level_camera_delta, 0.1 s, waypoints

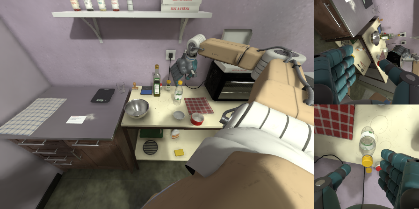R 175 397 717, -8 93 37, -97 1 -24, 75, tips 0 -55 181, 43 46 184, 14 46 184, -14 46 184, -43 46 184. L -414 293 62, 30 56 77, 38 -81 44, 64, tips 0 47 180, 43 -43 183, 14 -43 183, -14 -43 183, -43 -43 183. Camera 641, 0 67 74, 100 0 0

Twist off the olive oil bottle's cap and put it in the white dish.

R479469490500500499519t500490500i500510500m500510500r500510500l500510500 L500500500500500500499t500500500i500500499m500500499r500500499l500500499
